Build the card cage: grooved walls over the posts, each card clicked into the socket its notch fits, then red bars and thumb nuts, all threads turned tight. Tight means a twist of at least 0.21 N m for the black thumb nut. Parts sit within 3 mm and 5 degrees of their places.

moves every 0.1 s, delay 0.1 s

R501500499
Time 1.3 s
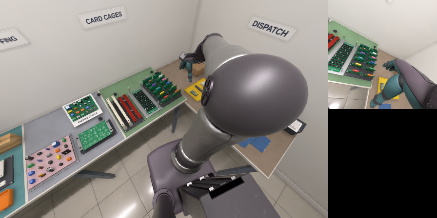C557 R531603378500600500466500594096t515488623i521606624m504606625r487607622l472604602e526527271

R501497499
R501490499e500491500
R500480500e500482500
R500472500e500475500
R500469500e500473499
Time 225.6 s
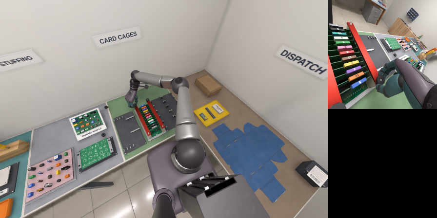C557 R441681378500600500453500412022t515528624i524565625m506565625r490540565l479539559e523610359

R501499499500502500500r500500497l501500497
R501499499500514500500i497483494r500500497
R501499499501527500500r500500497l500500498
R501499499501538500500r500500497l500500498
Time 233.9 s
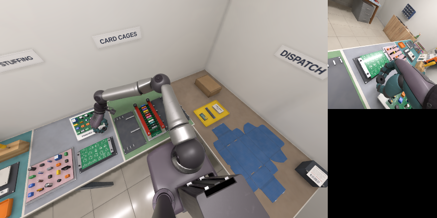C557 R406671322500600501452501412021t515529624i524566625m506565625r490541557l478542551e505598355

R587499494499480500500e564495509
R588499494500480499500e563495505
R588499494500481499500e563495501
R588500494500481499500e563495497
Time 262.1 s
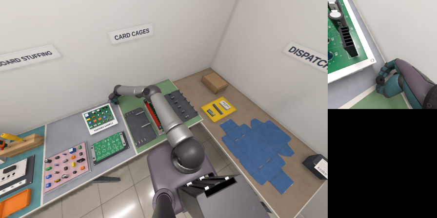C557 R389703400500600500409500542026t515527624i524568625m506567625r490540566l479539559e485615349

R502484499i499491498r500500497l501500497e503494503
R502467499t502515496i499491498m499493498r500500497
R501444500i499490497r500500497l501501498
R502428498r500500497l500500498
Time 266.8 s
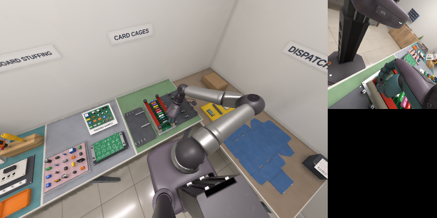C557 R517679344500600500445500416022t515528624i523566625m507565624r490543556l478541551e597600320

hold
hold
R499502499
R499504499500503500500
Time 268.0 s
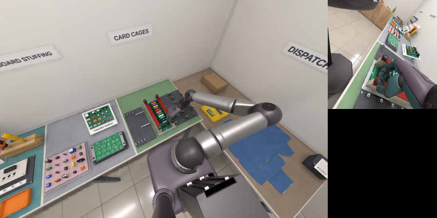C557 R516680343500600500408500461025t513524625i523565625m507564624r490543556l478541551e604597306

R493500488500498500500t502497499i500506500m500507500r500498504l500500503
R494500480500495500500t503499500m500506501r500499503l500499503e501501497
R490500477500492500500t504502500m500504501r500498507l501498506e499501502
R484500478500491500500t505506500i501501501r500499504l500499504e495502510
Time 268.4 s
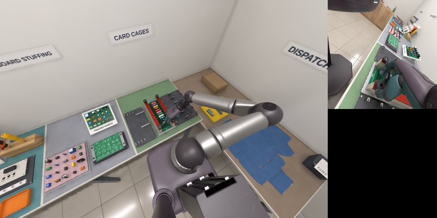C557 R515680340500600500409500459044t512513624i523572625m507572625r490541559l478541554e604596306

R477500488500491500500t504510499l500500503e490503522
R475500500500491500500t500513499r500500502l500500502
R481500513500491500500t497512499
R490500522500491501500t493508499r500500502
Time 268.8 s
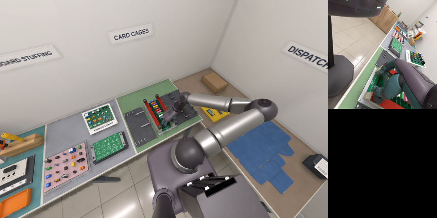C556 R508679337500600500413500450036t523522624i524573626m507573625r490540563l478540558e602596311

R504501523500491501500t492502500r500500502l501500501
R515501518500491500500t493497500r500500502
R522500506500491500500t496495501
R524500495500491500500t499492501
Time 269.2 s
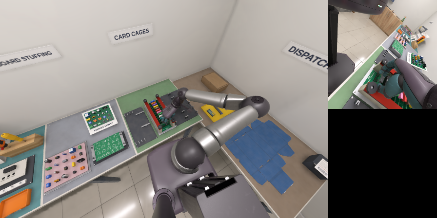C557 R510679343500600500419500442029t513529622i524573626m507573625r490540566l479540559e599599317

R520500485500491500500t501491502l500499501
R514500477500491500500t505492502e508501486
R504500473500491500500t509496501
R493500473500491500500t512502501
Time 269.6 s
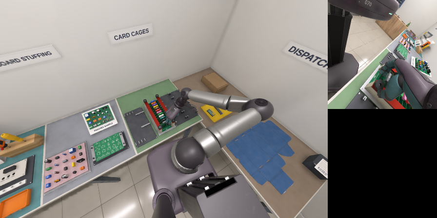C557 R515680339500600501425500434045t506513624i524573626m507573625r490540566l479539560e601599313

R482501481499492500500t511509500
R476500491499492500500t506514500
R477500505499491500500t500516499
R483500516500491500500t496514499
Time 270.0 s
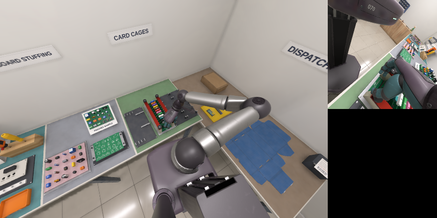C557 R511680335500600500431500427043t527515625i524573626m507573625r490540566l479539560e600599316

R495501523501490500500
R508501522501491500500t491500500e493508511
R518501514500491500500t489495501
R525501505500491500500t490489502
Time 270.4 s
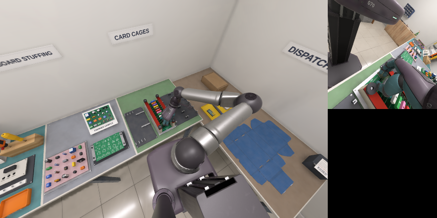C557 R510680341500600500439500421023t518535622i524573626m507573625r490540566l479539560e596600323

R525501493t495485502
R520501484t502483503
R510501476t507487502
R499500474t512495502
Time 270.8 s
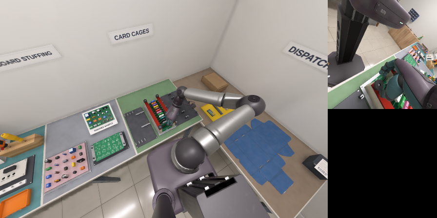C557 R516680339500600500445500417043t501515623i524573626m507573625r490540566l479539560e598601319

R486500479t515504501
R477500487t516514501
R475500500t511522500e488507520
R477500511t501527499
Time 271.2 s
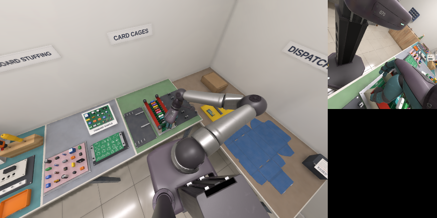C557 R513680335501600501444501417059t525499624i524573626m507573625r490540566l479539560e597599319

R488500518t495531499
R499500520t489533499
R508500514t485533498
R515500503t483531497
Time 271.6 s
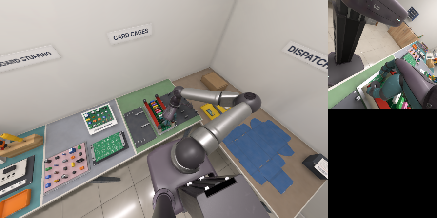C557 R511680341501600500444501417048t535510624i524573626m507573625r490540566l479539560e594601323

R516501491t486529496
R514501480t488525495
R505500471t488524494e511499483
R495500466t492524494
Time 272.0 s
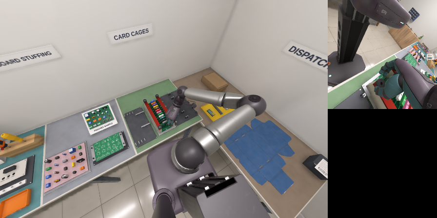C557 R517680339500600501444501417038t517520625i524573626m507573625r490540566l479539560e597600319

R479500472t492523494
R467500486t492513495
R470500506t502488503
R479500521t505480505e482506526
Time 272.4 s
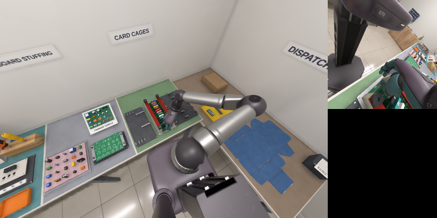C557 R511680332500600500445500417016t509542619i524573626m507573625r490540566l479539560e598600319

R495500527t505481505e490507515
R510500525t503489502e500506502
R521500515
R524500506
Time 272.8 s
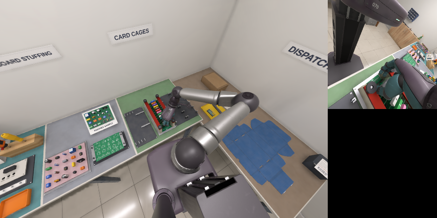C557 R510681340500600500445500417036t514522624i524573626m507573625r490540566l479539560e594602325

R519500500
Rt506498501
hold
Rt507501500
